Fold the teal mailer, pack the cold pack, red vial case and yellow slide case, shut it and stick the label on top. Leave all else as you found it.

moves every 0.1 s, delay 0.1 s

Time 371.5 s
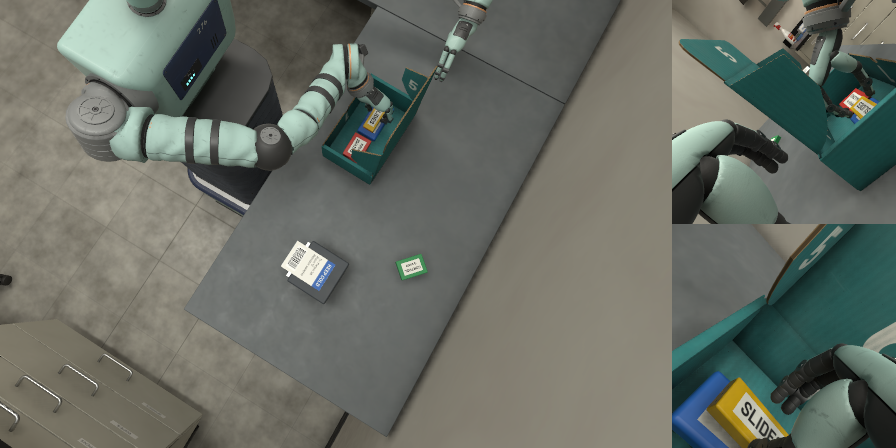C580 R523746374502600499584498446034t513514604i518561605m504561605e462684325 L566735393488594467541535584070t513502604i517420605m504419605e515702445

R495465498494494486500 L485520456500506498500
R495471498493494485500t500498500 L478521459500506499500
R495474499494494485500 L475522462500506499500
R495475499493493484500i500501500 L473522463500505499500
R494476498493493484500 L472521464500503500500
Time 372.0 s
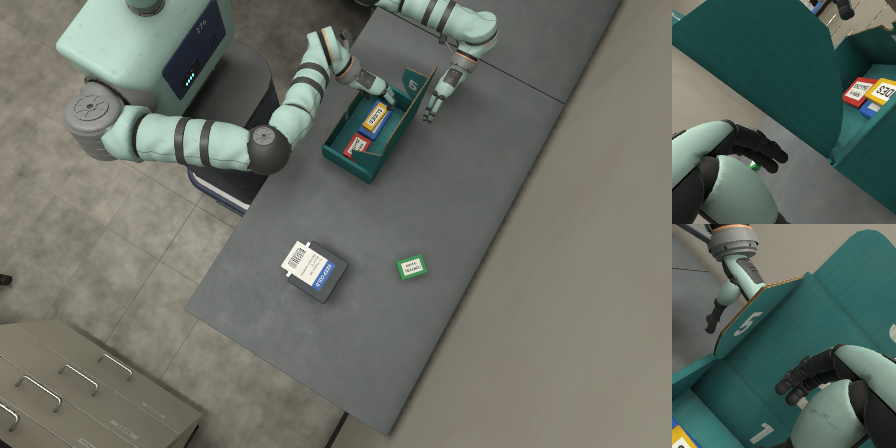C580 R522729373530595490585469458050t513508604i518570605m504570605e462673320 L557748370486594469551534579070t513502604i517420605m504419605e512709432

R494475498494494484500 L472520468500503500500
R495475498493494485500 L475514481500503500500
R495475498493493485500 L480508494500503500500
R496475498493493484500e498499490 L488503500
R497474496494494483500e497510486 L495500501499501500500
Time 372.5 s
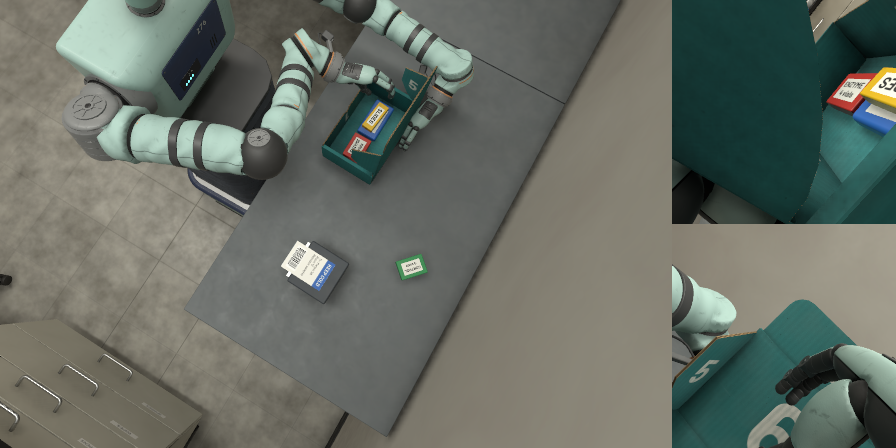C580 R521715372558580484576440475050t513508604i518571605m504570605e461669315 L545757359484594470556534576070t513502604i517420605m504419605e508716430

R500473493494495483500e496514483
R503471490495495483500e496510484
R507468488495496483500e496497485
R510465486496497482500e496485488
R512463485497497482500e495486487
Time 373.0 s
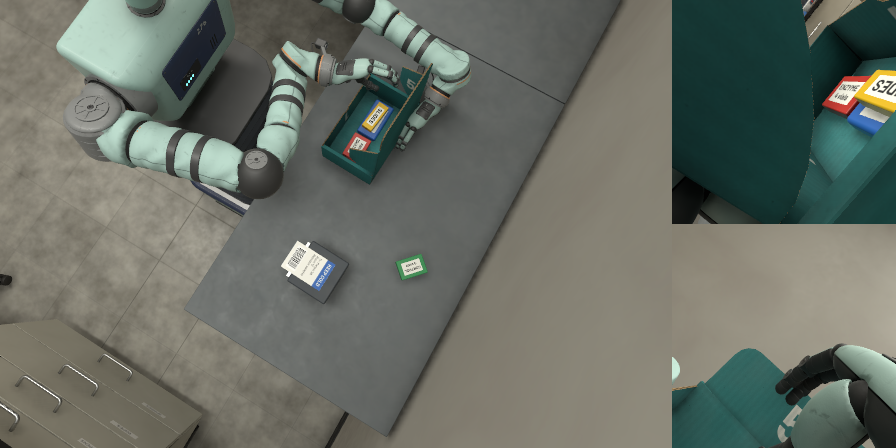C580 R525697366583553484552415489050t513508604i518571605m504570605e459670307 L544757359483594469556534575070t513502604i517420605m504419605e508717430

R514463484497497482500e494491485
R516465483496497482500e495488489
R518469481496497482500e496490492
R522480479497498483500e497506492
R524492479498499485500e499518495
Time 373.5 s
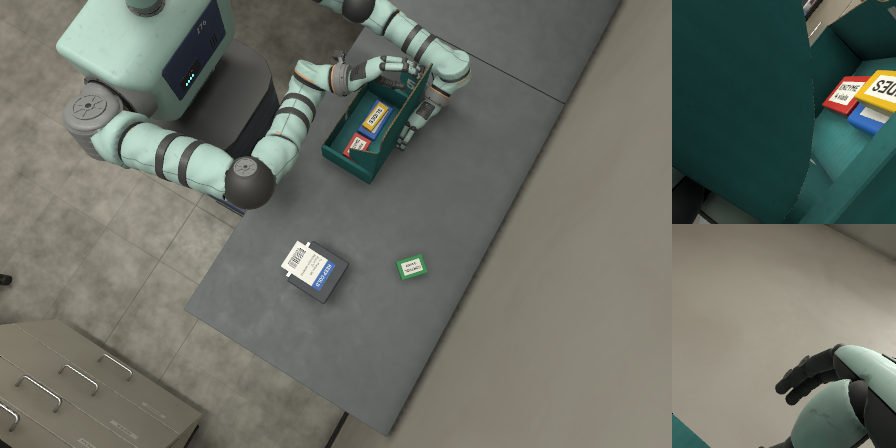C580 R534680358596525486524403497050t513508604i518571605m504570605e456666301 L544757359483594469556534575070t513502604i517420605m504419605e508716430

R516498486499499491500e500515498
hold
hold
hold
hold
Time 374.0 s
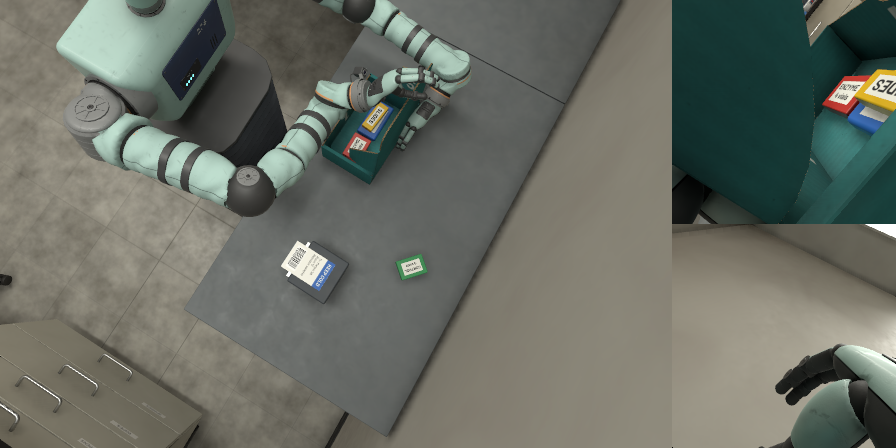C580 R540679353598514487514401498050t513508604i518571605m504570605e456670300 L544757359484594469556534575070t513502604i517420605m504419605e508716430

hold
L498498500
L497497500
hold
L498498500
hold
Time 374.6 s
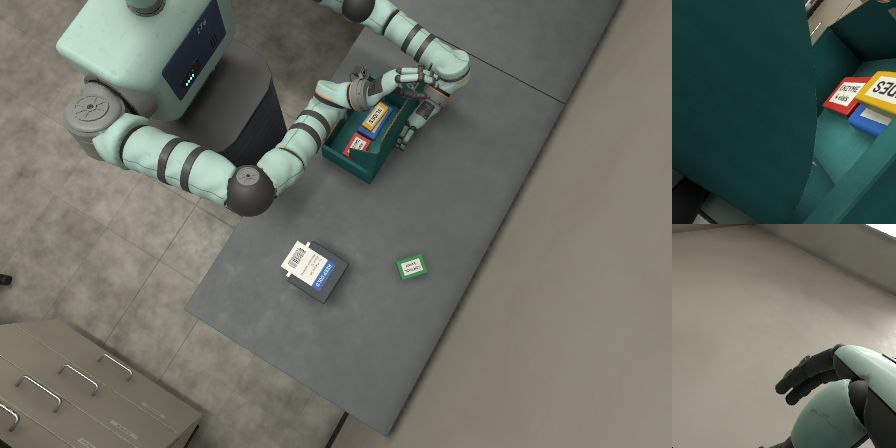C580 R540679353598514487514401498050t513508604i518571605m504570605e456670300 L544757359483594469556535575070t513502604i517420605m504419605e508717430

hold
R495502501
R493505503
R492506504
R492506504500501500500
R492505503
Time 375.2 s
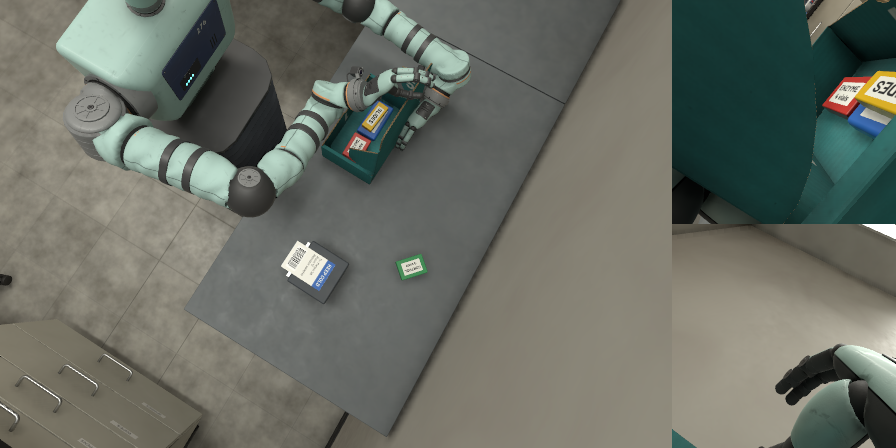C580 R538682355598514486514401498050t513508604i518571605m504570605e456673300 L544757359483594469556535575070t513502604i517420605m504419605e508717430

R493504503500500499500
R490503504500500498500
R487503506500500498500t500496500e501507502
R485505508500500496500t500494500e501509503
R484507509499500495500t499492500
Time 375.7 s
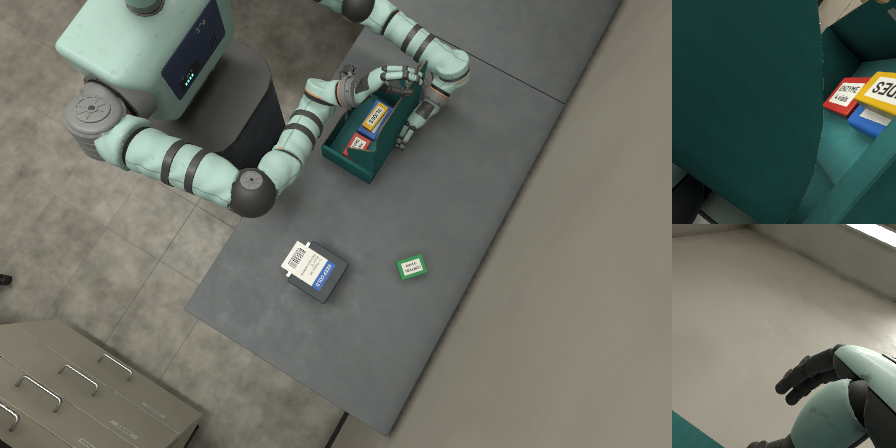C580 R533684358598511486511401498045t513514605i518571605m504570605e457677301 L544757359484594469556534575070t513502604i517420605m504419605e508717430

R483512509499500493500t500490500
R482517509499500493500t500488500
R483523509t500483499
R487528507500500501500t500478499e498521506
R493528502501500509500t499476499e498513501
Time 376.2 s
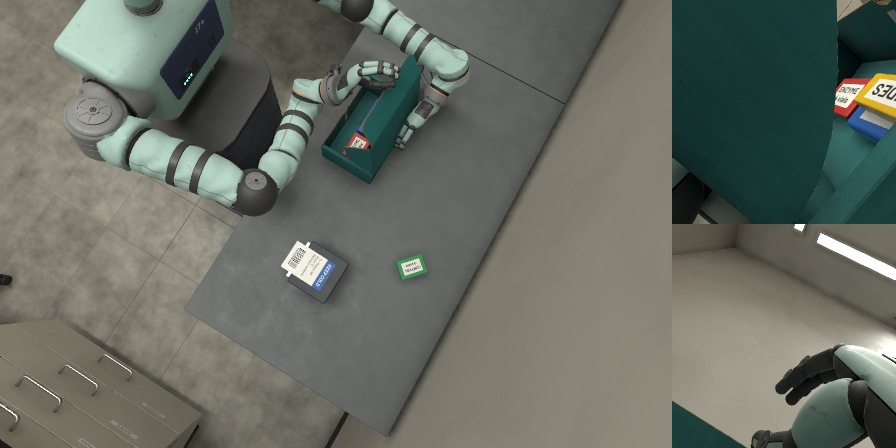C580 R523691363599503486503400500040t514519604i518571605m504570605e456688304 L544757359484594469556534575070t513502604i517420605m504419605e508716430

R497523498502500515500t499479498e497504495
R501514496503500518500t497485498
R504507496502500519500t497491498
R506505496502500519500t496495499
R508504496503500519500t496498499e501483495
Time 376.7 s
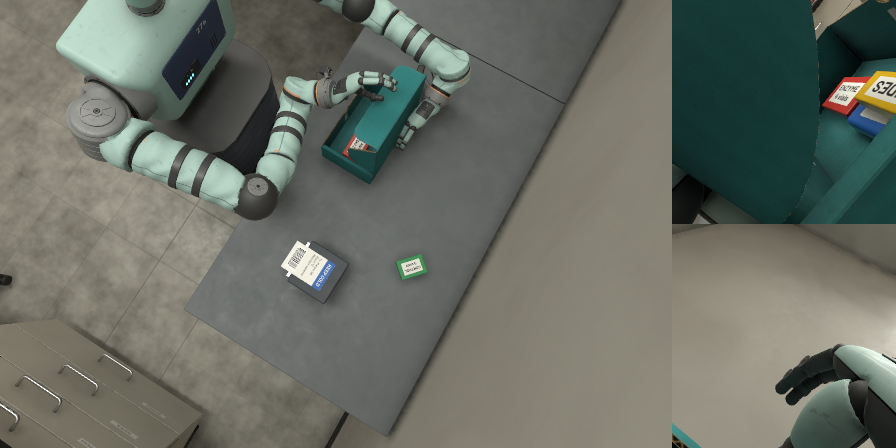C580 R524701363593533487533406495059t514499603i518571605m504570605e455686300 L544757359484594469556534575070t513502604i517420605m504419605e508717430

R508503497503500519500t496499500e502480496
R507501497502500519500t496500500e501481496
R506501497502500519500t497501500e500481497
R506501497502500518500t497502499e500480498
R506501497503500518500t497502499e500481498
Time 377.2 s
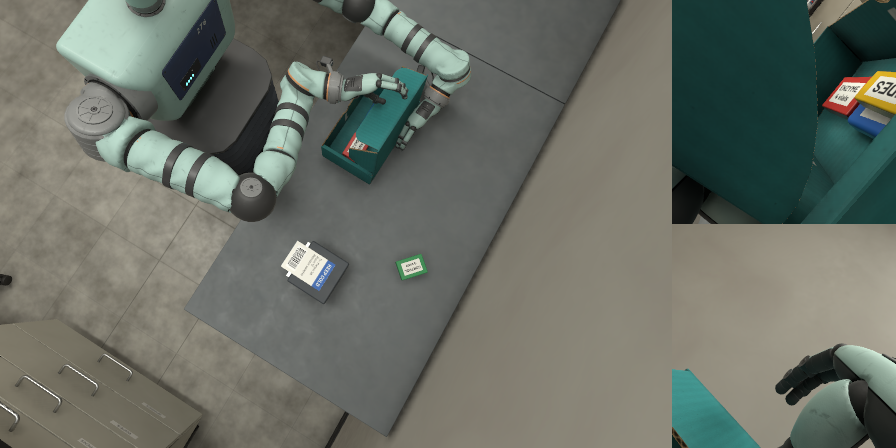C580 R528704361575565489564424491054t513505604i518571605m504570605e456676299 L544757359483594469556535575070t513502604i517420605m504419605e508716430

R506501497503500519500t497501499
R506502497502500519500t498501500
R505502498502500519500
R504502498503500519500t498500500
R504502498503500518500t498500500e501488504
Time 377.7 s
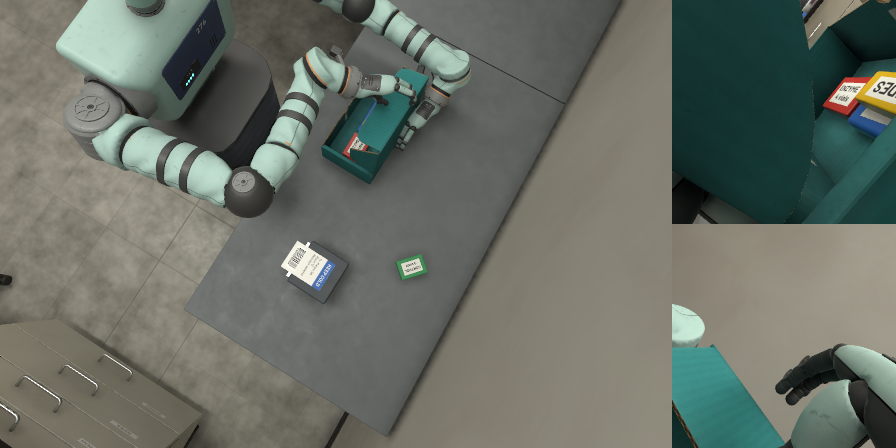C580 R530707360547588493587453487050t512509603i518571605m504570605e456668300 L544757359483594469556535575070t513502604i517420605m504419605e508716430

R504503498502499518500t498500500e502488507
R504503498502499519500t499501500
R502504499503500519500
R500505500503500518500t499501501
R499506501503500518500
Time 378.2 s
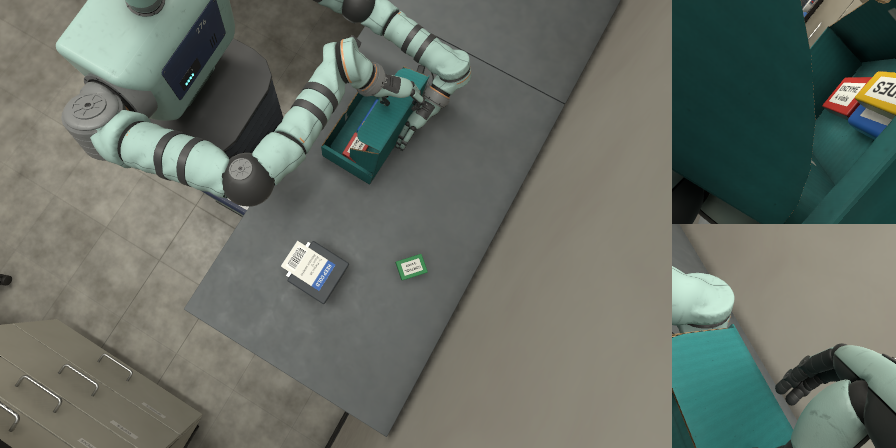C580 R532710360512599498598488486049t512509603i518571605m504570605e458663305 L544757359483594470556535575070t513502604i517420605m504419605e508716430

R495509503502500517500
R486513508501500508500
R479515512500500497500
R476516512498500489500
R476516511497500483500
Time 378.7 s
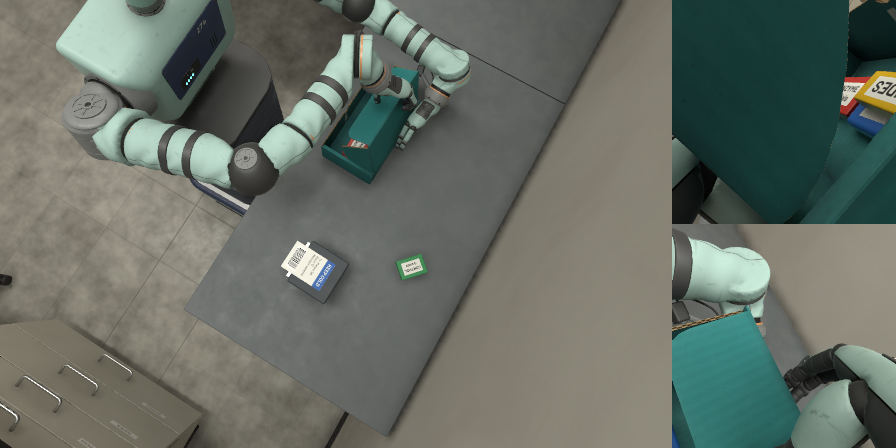C580 R525716365498600500599502486050t512508604i518571605m504570605e458664307 L544757359484594469556534575070t513502604i517420605m504419605e508717430

R477518511497500480500t500501501
R478520512498500481500i500495500
R479522511498499481500t501501501
R480524510498499481500t501506500i500495501
R482526509498499481500t501513499i500490501m500495500
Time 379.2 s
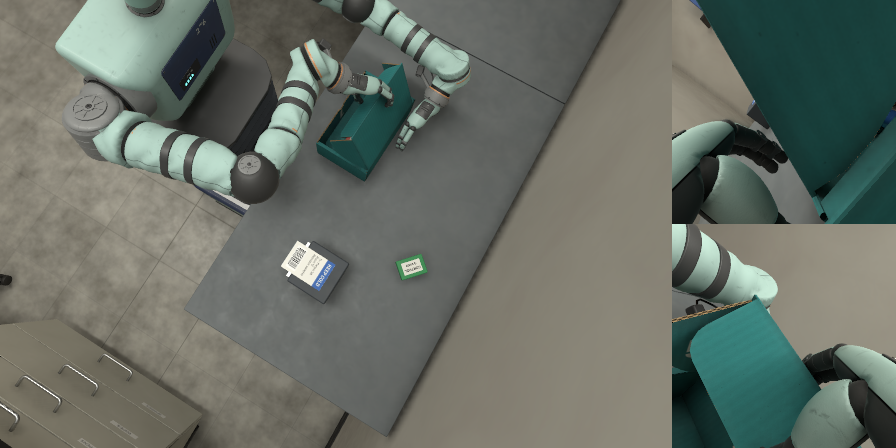C580 R516725369534594494593466486055t512508605i517578605m504573605e459672306 L544757359484594469556534575070t513502604i517420605m504419605e508717430

R482530509498499482500t502523496i500483501m500492499
R483538509497499483500t502525494i501475501m500492498
R502498501500500502500t501516497i502476503m500495499
Rt500502500i502483503m500498500
Rt499505499
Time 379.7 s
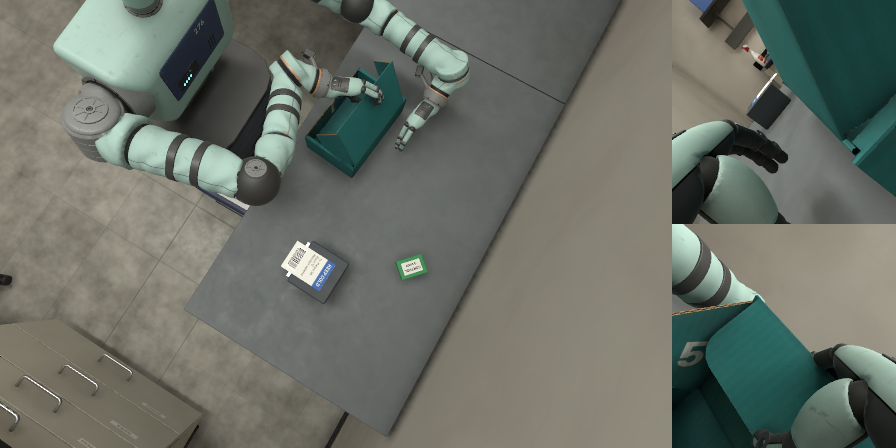C580 R514726370549587494586451485039t514519604i516573604m503566605e459677307 L544757359484594469556534575070t513502604i517420605m504419605e508717430

R498503502t500508498i501492501
Rt500509498i501490501
R498503502t500510498m500499500
R498502502t500512497i501489500
R498501502
R498500501t499514496i500489500m500498499
